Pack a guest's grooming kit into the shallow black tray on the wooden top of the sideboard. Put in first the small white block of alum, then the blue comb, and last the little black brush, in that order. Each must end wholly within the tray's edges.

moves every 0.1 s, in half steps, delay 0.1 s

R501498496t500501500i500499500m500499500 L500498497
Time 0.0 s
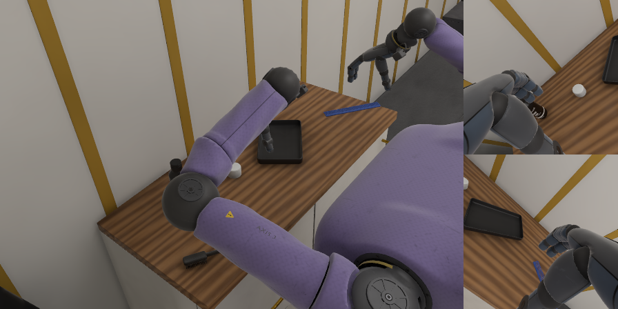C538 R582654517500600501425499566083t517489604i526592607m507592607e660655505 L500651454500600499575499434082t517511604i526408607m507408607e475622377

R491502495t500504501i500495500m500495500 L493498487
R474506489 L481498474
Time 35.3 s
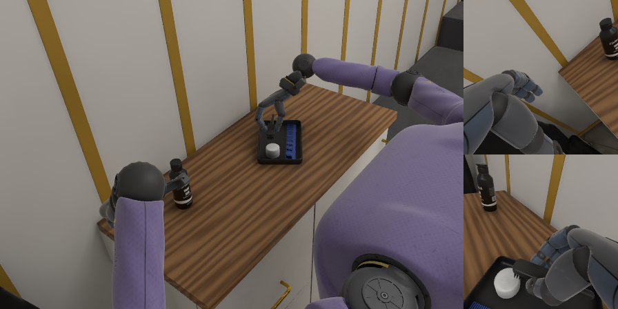C538 R517689524495586450401503515016t517523605i526554606m507554606e607659512 L443650390501600499575499434082t517511604i526408607m507408607e470637306

R510522518501492501500
R506516505t503527490i500481491m500490496
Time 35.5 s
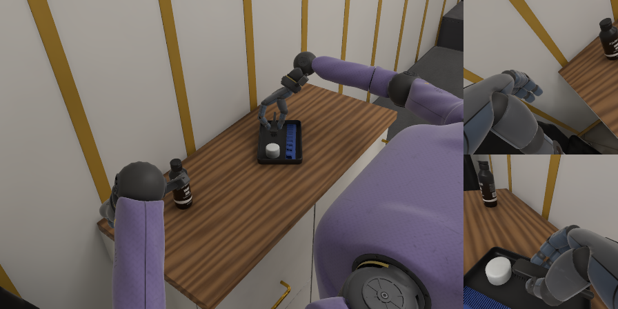C538 R518692527497586450401503511016t517523605i526554606m507554606e606660511 L443650390501600499575499434082t517511604i526408607m507408607e470637306

Rt502520493i500486493m500493497
hold
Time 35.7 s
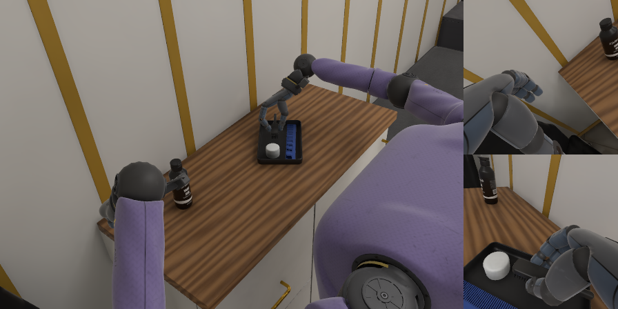C538 R518693527497586450401503511016t517523605i526555606m507555606e606660511 L443650390501600499575499434082t517511604i526408607m507408607e470637306

hold
Rm500492497
hold
R501496496
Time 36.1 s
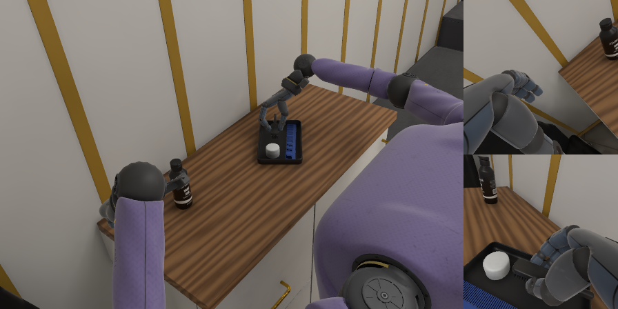C538 R518693527497587450401503511016t517523605i526555606m507555606e606660511 L443650390501600499575499434082t517511604i526408607m507408607e470637306

hold
hold
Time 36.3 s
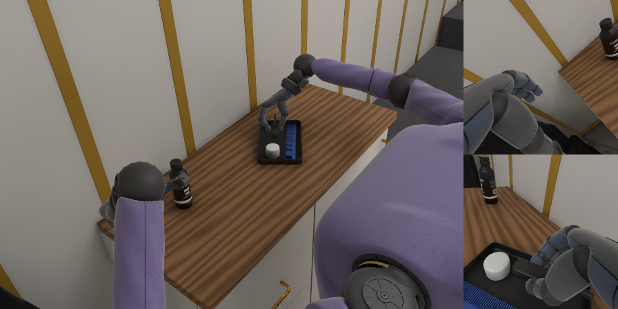C538 R518693527497587450401503511016t517523605i526555606m507555606e606660511 L443650390501600499575499434082t517511604i526408607m507408607e470637306

R501498499
hold
R501500499
R503508497
R504518496499500499500
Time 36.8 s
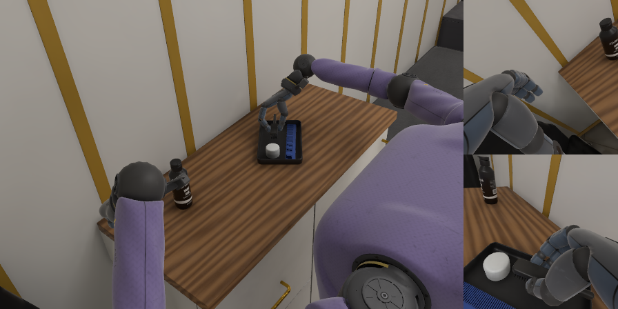C538 R517693527497587450401503511016t517523605i526555606m507555606e606660511 L443650390501600499575499434082t517511604i526408607m507408607e470637306

R504526496e493506499
R503526497
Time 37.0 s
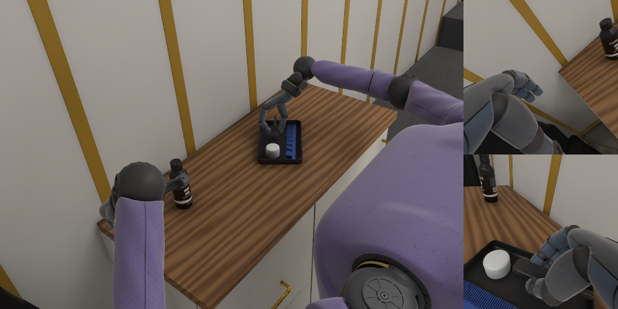C538 R518696527497586449401503511016t517523605i526555606m507555606e606661511 L443650390501600499575499434082t517511604i526408607m507408607e470637306

R503520500
R501514499
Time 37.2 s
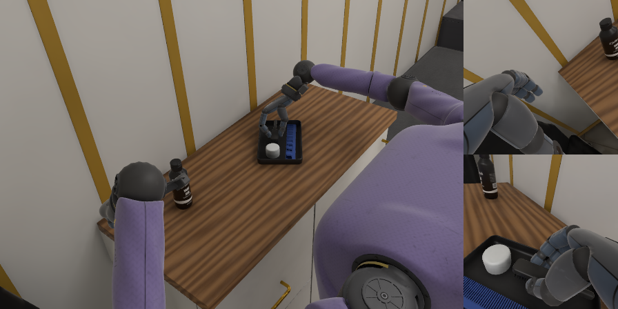C538 R518699527497586449401503511016t517523605i526555606m507555606e606662511 L443650390501600499575499434082t517511604i526408607m507408607e470638306

hold
Rt502522492i500485493
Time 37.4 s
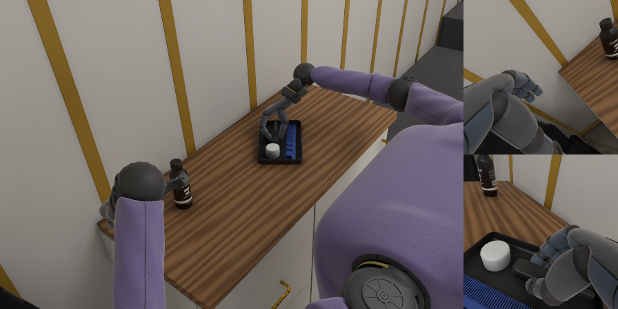C538 R518700527497586449401503511016t517523605i526555606m507555606e605662510 L443650390501600499575499434082t517511604i526408607m507408607e470637306

Rt503525491i500483492m500491497
Rt503528489i500481491m500490496
Rt502523492i500484493m500492497
Rt501508498i500495498m500497499
Rt500499500i500501500m500501500
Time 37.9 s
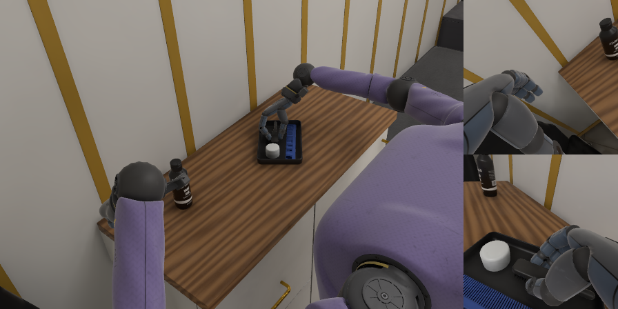C538 R518700527497586450401503511016t517523605i526555606m507555606e605662510 L443650390501600499575499434082t517511604i526408607m507408607e470637306

R503498497t500497500i500504500m500504500
Rt500496500i500506500m500506500
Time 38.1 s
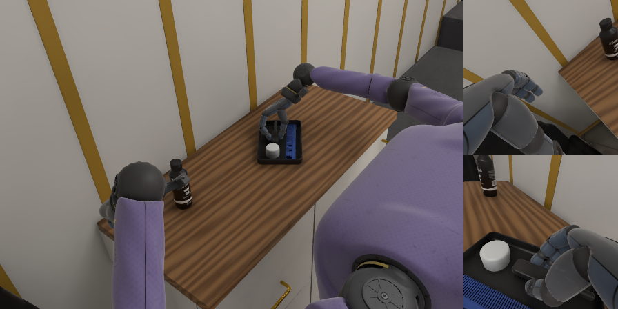C538 R518700526497586450401503511020t517520605i526556606m507556606e605662510 L443650390501600499575499434082t517511604i526408607m507408607e470637306

R504486498t500494500i500510500m500510500
R504472498t500495500i500507500m500510500
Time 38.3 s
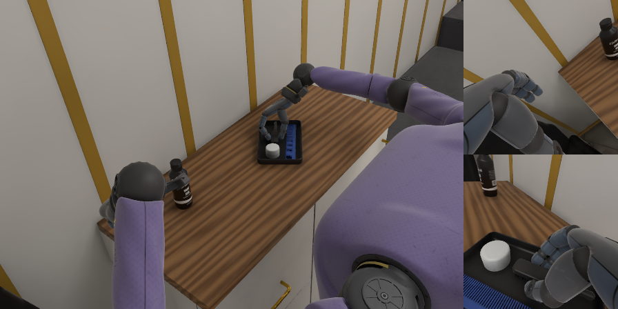C538 R518699526497586449401503511026t517518605i526560606m507560606e606662511 L443650390501600499575499434082t517511604i526408607m507408607e470638306

R504448496t500497500m500505500
R507430493i500501500
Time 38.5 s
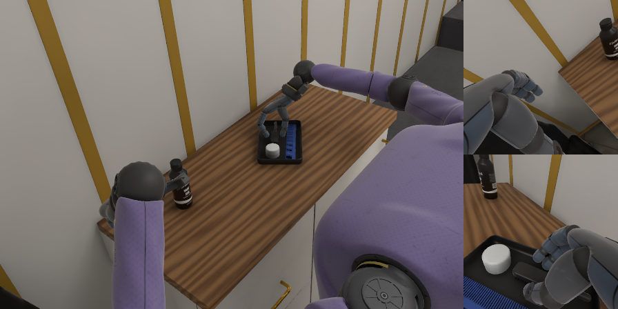C538 R518695526497586449401503511034t517515605i526565606m507565606e606660511 L443650390501600499575499434082t517511604i526408607m507408607e470638306

R514422488
R519426485t500501501m500499501
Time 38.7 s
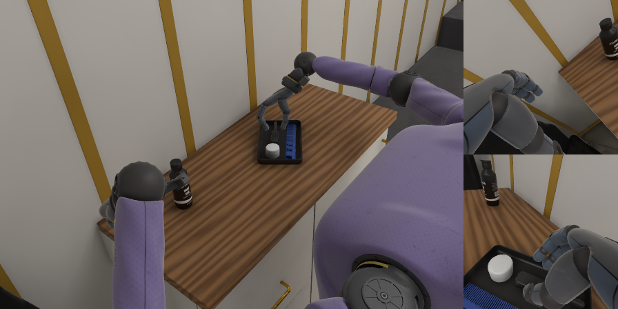C538 R519687525497586450401503511034t517515605i526565606m507565606e608657512 L443650390501600499575499434082t517511604i526408607m507408607e470637306

R518444487
R514462488t500501500
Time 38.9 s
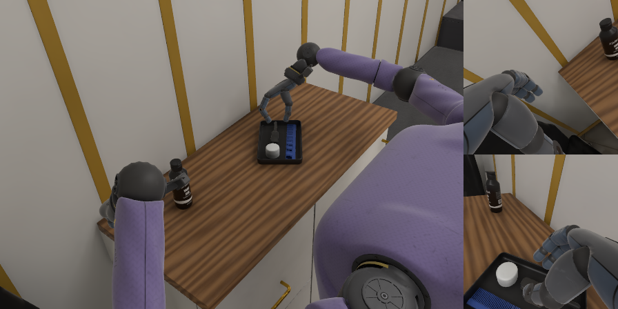C538 R520681524497586450401503511034t517515606i526565606m507565606e609656512 L443650390501600499575499434082t517511604i526408607m507408607e470637306

R508480491500498500500
hold
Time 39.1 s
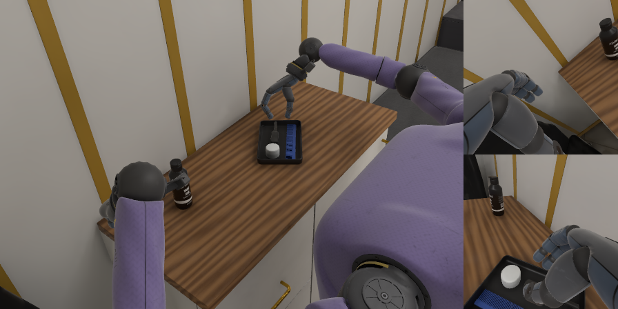C538 R521678523497586450401503511033t517516606i526564606m507564606e611654513 L443650390501600499575499434082t517511604i526408607m507408607e470637306

R501498499500500500500
R501498499
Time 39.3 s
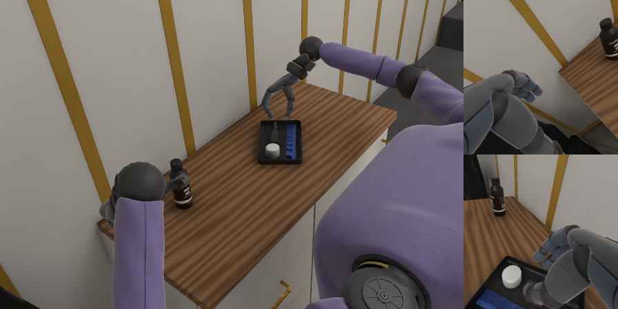C538 R521678523497586450401503511033t517516605i526564606m507564606e611654513 L443650390501600499575499434082t517511604i526408607m507408607e470637306

hold
hold
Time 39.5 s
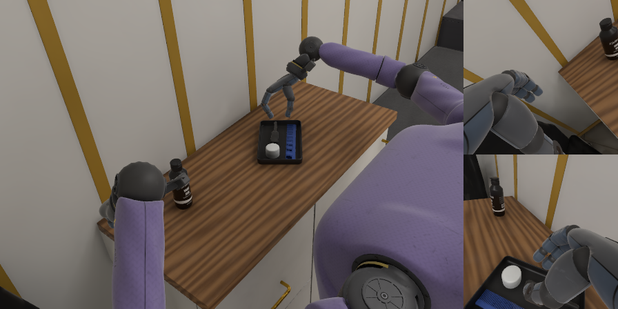C538 R521678523497586450401503511033t517516605i526564606m507564606e611654513 L443650390501600499575499434082t517511604i526408607m507408607e470637306

hold
hold
